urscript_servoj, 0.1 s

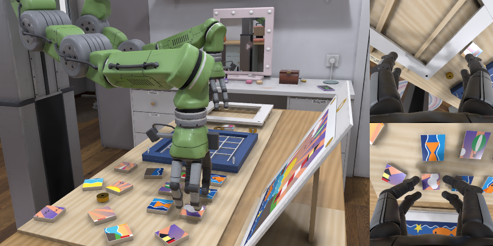R joints 18 32 28 35 141 116 28, 612 -374 52, 0 0 -100, -9 100 0, 44, tips 18 -30 147, 18 30 147, -18 30 147, -18 -30 147. L joints 12 -23 69 64 125 142 -118, 454 276 85, 0 0 -100, 64 -77 0, 126, tips 18 74 147, 18 -74 147, -18 -74 147, -18 74 147. Torso joints 787. Base. Camera 847 -983 400, -36 89 -29, 93 37 -3
servoj([0.3205, 0.5516, 0.4908, 0.6120, 2.4611, 2.0319, 0.4813]) # right
rq_move(167) # right
set_thumb([0.018, -0.030, 0.147]) # right
set_index([0.018, 0.030, 0.147]) # right
set_middle([-0.018, 0.030, 0.147]) # right
set_ring([-0.018, -0.030, 0.147]) # right
servoj([0.2127, -0.4024, 1.2078, 1.1131, 2.1795, 2.4767, -2.0573]) # left
rq_move(0) # left
set_thumb([0.018, 0.074, 0.147]) # left
set_index([0.018, -0.074, 0.147]) # left
set_middle([-0.018, -0.074, 0.147]) # left
set_ring([-0.018, 0.074, 0.147]) # left
set_torso([0.787])
set_base([0.000, 0.000, 0.0000])

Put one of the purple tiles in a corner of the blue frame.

servoj([0.3220, 0.5540, 0.4507, 0.6171, 2.4917, 1.9750, 0.5105]) # right
set_index([0.018, 0.029, 0.147]) # right
set_middle([-0.018, 0.029, 0.147]) # right
set_ring([-0.018, -0.029, 0.147]) # right
servoj([0.2135, -0.4057, 1.2096, 1.1155, 2.1791, 2.4773, -2.0584]) # left
set_base([0.000, 0.000, -0.0001])
